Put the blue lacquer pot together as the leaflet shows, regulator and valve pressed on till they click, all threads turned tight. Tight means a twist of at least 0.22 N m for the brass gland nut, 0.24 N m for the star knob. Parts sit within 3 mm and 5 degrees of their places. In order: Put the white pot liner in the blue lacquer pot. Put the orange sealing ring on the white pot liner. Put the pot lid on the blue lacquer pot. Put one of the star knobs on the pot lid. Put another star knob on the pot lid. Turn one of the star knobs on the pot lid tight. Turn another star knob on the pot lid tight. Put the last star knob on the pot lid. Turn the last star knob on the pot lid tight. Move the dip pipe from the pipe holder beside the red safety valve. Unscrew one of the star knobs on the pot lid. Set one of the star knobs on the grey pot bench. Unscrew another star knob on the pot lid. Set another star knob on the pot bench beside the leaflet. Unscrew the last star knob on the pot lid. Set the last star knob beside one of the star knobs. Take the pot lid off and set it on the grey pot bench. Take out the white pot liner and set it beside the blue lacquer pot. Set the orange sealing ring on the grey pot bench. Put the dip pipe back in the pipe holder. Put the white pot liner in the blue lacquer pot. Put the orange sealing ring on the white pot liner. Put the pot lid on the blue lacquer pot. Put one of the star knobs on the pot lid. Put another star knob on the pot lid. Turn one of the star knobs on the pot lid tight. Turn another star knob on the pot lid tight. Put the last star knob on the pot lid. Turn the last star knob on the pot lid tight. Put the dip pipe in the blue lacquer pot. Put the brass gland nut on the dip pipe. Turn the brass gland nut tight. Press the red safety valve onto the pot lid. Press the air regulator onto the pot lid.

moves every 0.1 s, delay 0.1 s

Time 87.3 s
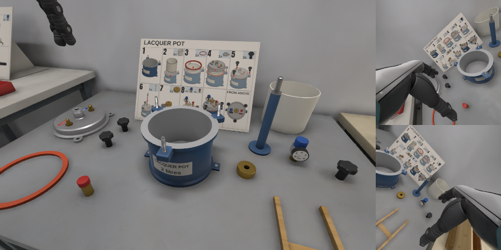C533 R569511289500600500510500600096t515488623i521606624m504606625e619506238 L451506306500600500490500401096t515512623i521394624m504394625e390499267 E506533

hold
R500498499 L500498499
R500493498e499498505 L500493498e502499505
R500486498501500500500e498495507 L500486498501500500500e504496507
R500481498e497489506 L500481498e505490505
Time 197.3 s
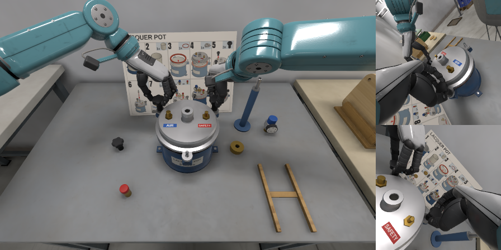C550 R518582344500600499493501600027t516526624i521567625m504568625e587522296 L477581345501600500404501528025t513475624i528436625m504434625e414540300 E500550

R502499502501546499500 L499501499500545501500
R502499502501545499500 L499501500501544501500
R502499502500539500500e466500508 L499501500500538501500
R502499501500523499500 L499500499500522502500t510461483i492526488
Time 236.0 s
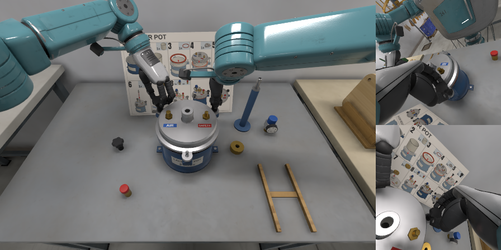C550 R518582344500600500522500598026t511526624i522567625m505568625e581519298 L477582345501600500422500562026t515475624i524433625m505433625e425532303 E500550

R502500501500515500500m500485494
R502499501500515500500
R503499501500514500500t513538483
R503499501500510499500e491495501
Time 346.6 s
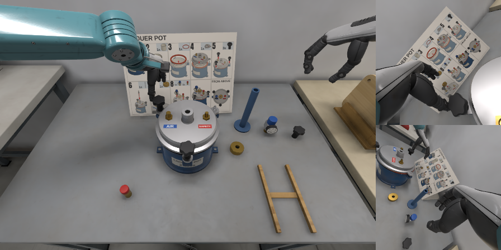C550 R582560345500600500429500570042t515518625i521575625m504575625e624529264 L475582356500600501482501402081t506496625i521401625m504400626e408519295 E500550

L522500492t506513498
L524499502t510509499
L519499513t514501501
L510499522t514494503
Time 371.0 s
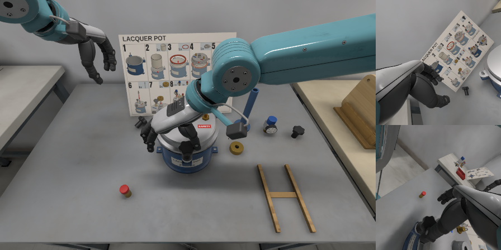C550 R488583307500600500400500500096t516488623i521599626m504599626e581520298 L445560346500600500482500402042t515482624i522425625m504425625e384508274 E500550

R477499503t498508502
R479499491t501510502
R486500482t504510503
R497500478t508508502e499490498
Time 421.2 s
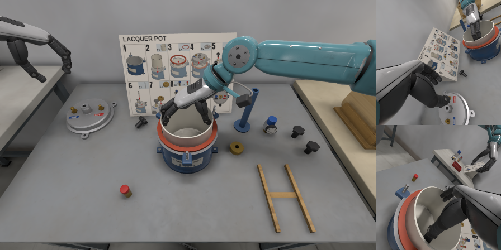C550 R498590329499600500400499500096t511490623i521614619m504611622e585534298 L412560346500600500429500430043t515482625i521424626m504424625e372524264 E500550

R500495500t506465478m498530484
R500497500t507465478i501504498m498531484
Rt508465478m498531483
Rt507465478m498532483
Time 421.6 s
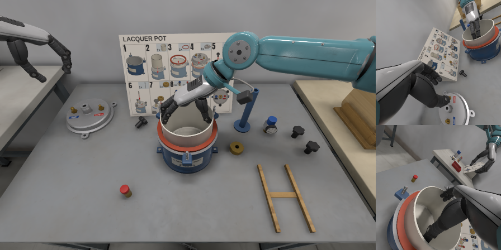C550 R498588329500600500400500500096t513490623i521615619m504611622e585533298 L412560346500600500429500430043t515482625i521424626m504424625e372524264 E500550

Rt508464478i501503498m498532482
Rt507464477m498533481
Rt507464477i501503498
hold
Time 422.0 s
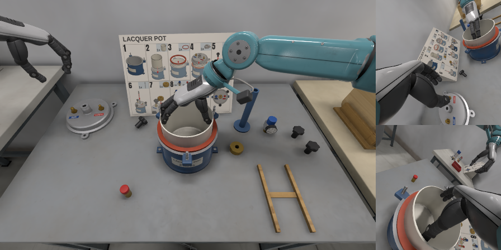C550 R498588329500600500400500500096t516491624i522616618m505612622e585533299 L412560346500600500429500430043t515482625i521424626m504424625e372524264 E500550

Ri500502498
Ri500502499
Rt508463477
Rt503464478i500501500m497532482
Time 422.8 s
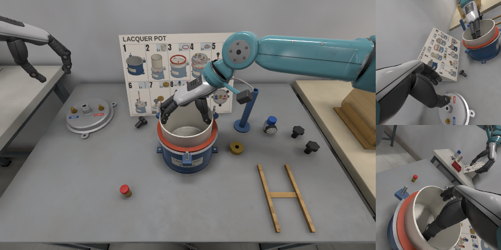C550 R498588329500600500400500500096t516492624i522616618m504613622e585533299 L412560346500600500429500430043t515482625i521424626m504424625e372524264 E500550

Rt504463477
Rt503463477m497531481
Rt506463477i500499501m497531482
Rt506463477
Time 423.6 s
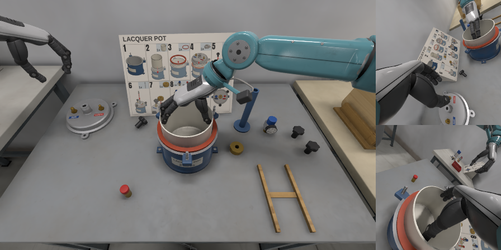C550 R498588329500600500400500500096t515491623i521615619m504612622e585533299 L412560346500600500429500430043t515482625i521424626m504424625e372524264 E500550

hold
Rt505464477
hold
Rt504464477
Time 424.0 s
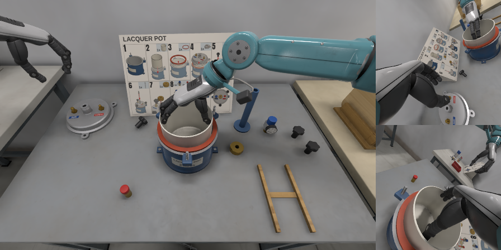C550 R498588329499600500400499500096t516491623i521615619m504616620e586533298 L412560346500600500429500430043t515482625i521424626m504424625e372524264 E500550

Rt502464477
Rt501463477
Rt501464477
Rt500464477m498526485
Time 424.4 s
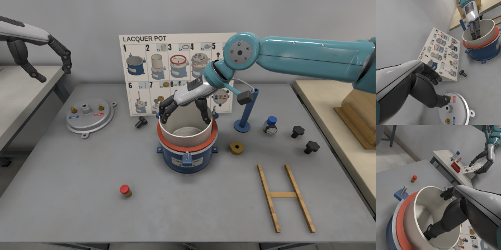C550 R498588329498600500400498500096t514492623i521615619m504616619e586534298 L412560346500600500429500430043t515482625i521424626m504424625e372524264 E500550

R501494500t503465478
R501487500t501464478m498526486
R501480500t505464478
R501477500t508463477m499525487
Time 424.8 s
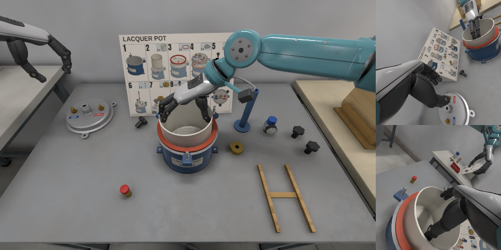C550 R498584329498600500400498500096t512492623i521615619m504617619e586532298 L412560346500600500429500430043t515482625i521424626m504424625e372524264 E500550

R501476500t510463477e498483499
R501476500m499524488
R501476500t511464478
R501476500t507464478
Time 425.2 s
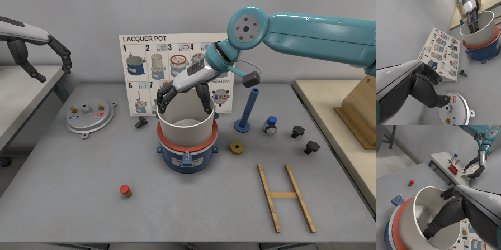C550 R498576329498600500400498500096t517492623i521615619m504617619e586527298 L412560346500600500429500430043t515482625i521424626m504424625e372524264 E500550

R501476499m498524489
R501476499t503463477
R502476499t502464477
R501476500t502467478m497524489e496484498
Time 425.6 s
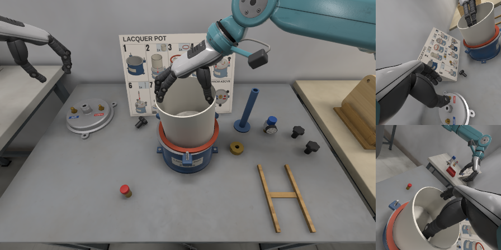C550 R498565329499600500400499500096t522465610i521615619m503635612e585523297 L412560346500600500429500430043t515482625i521424626m504424625e372524264 E500550

R500478500t497498498m500489505
R499480500t494512509m501481509
R499486500t494515510m502480509
R500494500t499513508m501488504
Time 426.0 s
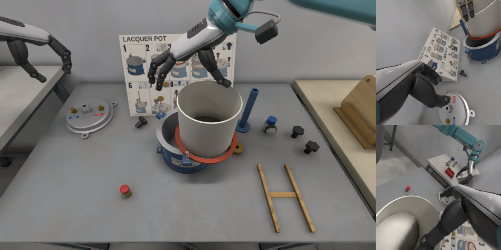C550 R498557329500600500400500500096t518468612i521615619m503624617e584518297 L412560346500600500429500430043t515482625i521424626m504424625e372524264 E500550

Rt500506504
Rt500502501
hold
Rt501500500
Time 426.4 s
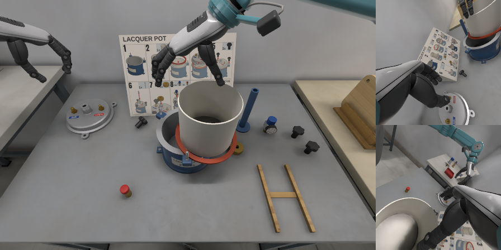C550 R498556329500600500400500500096t517477618i521615619m504615620e584518297 L412560346500600500429500430043t515482625i521424626m504424625e372524264 E500550

Rt501501500
Rt499501500
Rt498501500
Rt498501500i500499500
Rt499503502i500497502m500498502
Rt500507504i500494504m500495504
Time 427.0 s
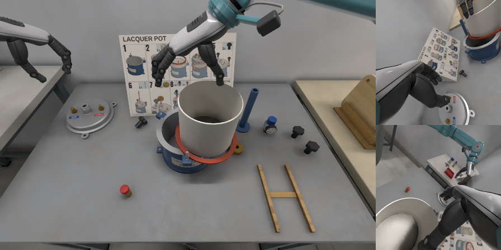C550 R498556329500600500400500500096t515479618i521614619m504615620e584518297 L412560346500600500429500430043t515482625i521424626m504424625e372524264 E500550

Rt500508505i500490506m500493505
Rt500508504i500493503m500493504
Rt500504502
hold
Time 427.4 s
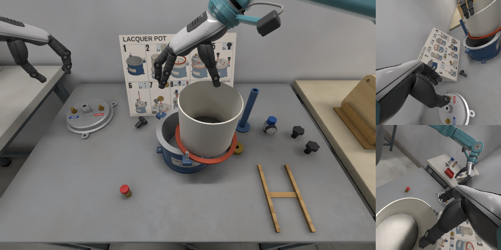C550 R498556329500600500400500500096t515487623i521604625m504608625e584518297 L412560346500600500429500430043t515482625i521424626m504424625e372524264 E500550

hold
R500493500t500501500i500501500m500498500
R500487500t500506501i500496500m500493500
R499486501500503498500t500511501i500491500m500488500
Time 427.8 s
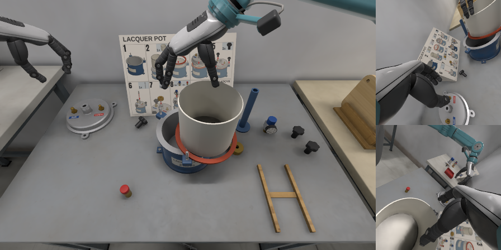C550 R498554329500600500400500500096t515489623i521602626m504606625e583517297 L412560346500600500429500430043t515482625i521424626m504424625e372524264 E500550

R499490502500505497500t500515501i500489500m500488500
R499495502501507497500t500513500i500490499m500488500
R499499501501507497500t500512500i500490500m500488500
R499500501501507497500t500512500i500489500m500488500
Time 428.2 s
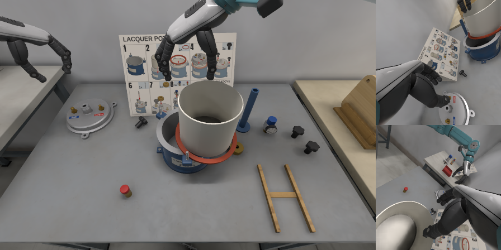C550 R498551330504600500400504508070t515505624i521588625m504591625e582513296 L412560346500600500429500430043t515482625i521424626m504424625e372524264 E500550

R498500502501507496500t500513500i501488500m500488500
R498500502500507496500t500511500i501489500m500488500e495489497
R498500502500507497500t500510500i500489500m500488500
R499501502501507497500t500508500i500495500m500495500
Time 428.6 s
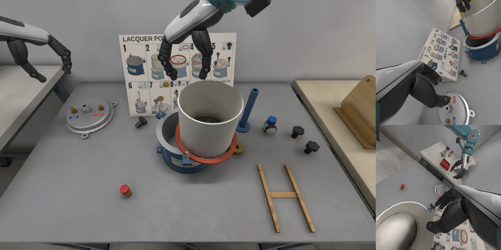C550 R498550330509600500402509518041t515519624i521574626m504575625e580508295 L412560346500600500429500430043t515482625i521424626m504424625e372524264 E500550

R499501502501507496500t500502500i500496500m500495500
R499500501501507496500m500499500
R499500502501507496500t500505499i500494499m500497499
R499501502500507497500t500502500i500499500m500499500
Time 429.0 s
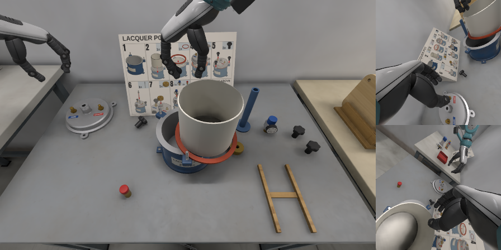C550 R497550331515599500405514528032t515523624i521569626m504570625e577505294 L412559346500600500429500430043t515482625i521424626m504424625e372523264 E500550

R499500502500507497500t500506499i500496499m500498500
R498501502501507496500t500499500i500502500m500499500
R498501502501507496500t500499500
R498500502501507497500
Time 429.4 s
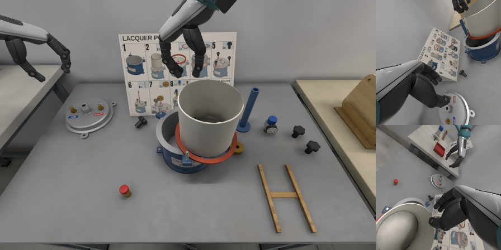C550 R497551332520598499409519538026t515527624i521567625m504568625e574503294 L412560346500600500429500430043t515482625i521424626m504424625e372523264 E500550

R499500502501507497500
R499500502501507496500
R499500502501507496500
R499501502500507496500
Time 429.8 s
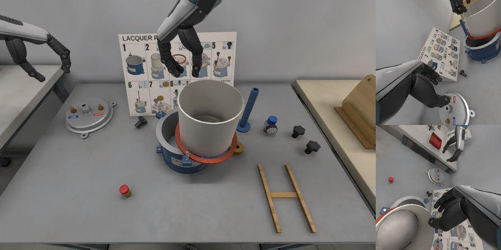C550 R497551333525597498416523549028t515526624i521568625m504568625e571500293 L412560346500600500429500430043t515482625i521424626m504424625e372523264 E500550

R499501502500507497500
R498501502501507497500e490492498
R498500502501507496500
R499500502501507496500
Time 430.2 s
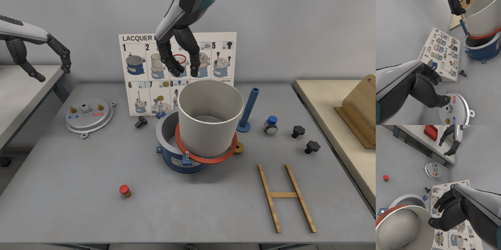C550 R496552334530595495423527557028t515526624i521568625m504568625e567498293 L412560346500600500429500430043t515482625i521424626m504424625e372524264 E500550

R499502502501507497500
R499503503501506497500
R499504502500505497500
R499506501500504498500
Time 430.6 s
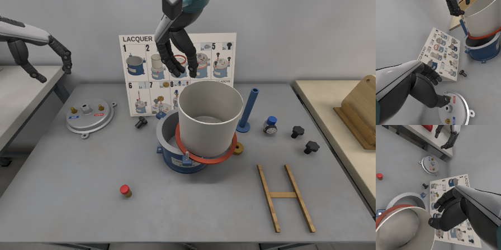C550 R496553335534594493429530564028t515526624i521568625m504568625e563497293 L412560346500600500429500430043t515482625i521424626m504424625e372524264 E500550

R499508500
R500509500
R500509500
R500506500
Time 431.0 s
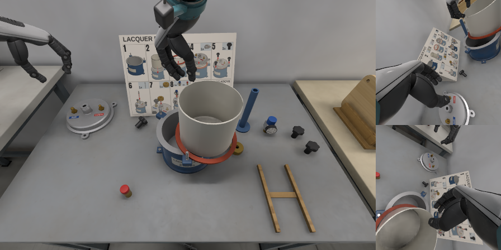C550 R496556335534594493431530565028t515526624i521568625m504568625e562498293 L412560346500600500429500430043t515482625i521424626m504424625e372524264 E500550

hold
hold
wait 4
R500504500
R500509500t500507499i500496499m500498500
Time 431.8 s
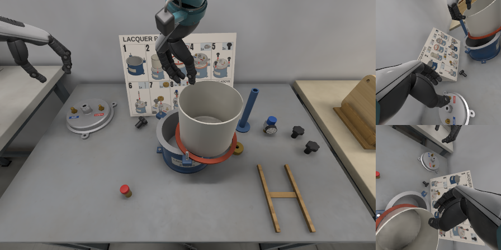C550 R496558335534594493431530565028t515526624i521568625m504568625e563499293 L412560346500600500429500430043t515482625i521424626m504424625e372524264 E500550

R500511500t500501500i500499500
R500510500t500505499i500497500e499500500
R500508500t501513496i499492498m500496498
R500506500t500500501i499500500m499500500
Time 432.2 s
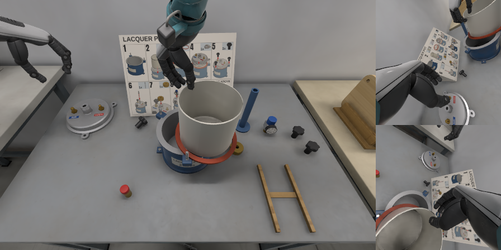C550 R496562335534594493431530565013t516535622i521562624m504564624e562499294 L412560346500600500429500430043t515482625i521424626m504424625e372524264 E500550

R500506500t500506499i500496499m500497500
R500506500t499492502i501504501m500502501
R500506500
R500505500i500503501
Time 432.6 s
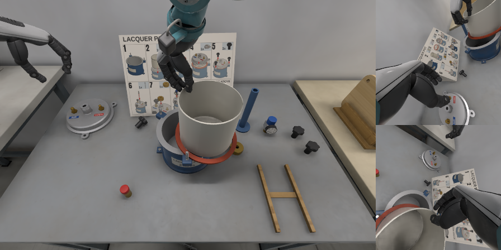C550 R496564335534594493431530565019t515531624i521564625m504565625e562500294 L412560346500600500429500430043t515482625i521424626m504424625e372524264 E500550

R500503500t500497501
hold
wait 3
Rt500506500i500496500m500496500
hold
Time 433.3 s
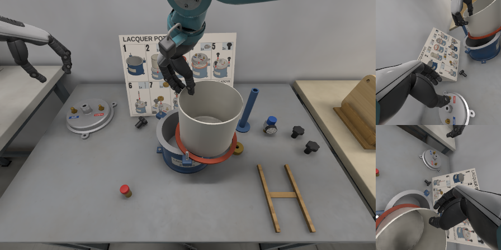C550 R496565335534594493431530565022t515529625i521565625m504565625e562501295 L412560346500600500429500430043t515482625i521424626m504424625e372524264 E500550

Rt500506500i500496500m500496500
Rt500505500i500496500m500496500
Rt500505500i500496500m500496500
Rt500505500i500496500m500496500
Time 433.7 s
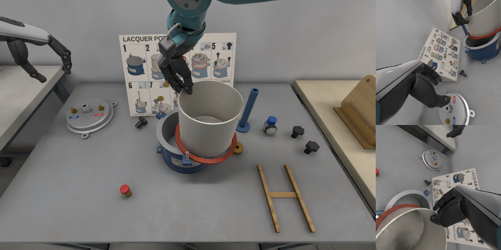C550 R496565335534594493431530565009t515536625i521559625m504560625e562501295 L412560346500600500429500430043t515482625i521424626m504424625e372524264 E500550

Rt500505500i500495500m500496500
Rt500505500i500495500m500496500
Rt500505500i500495500m500496500
Rt500502499i500499500m500500501
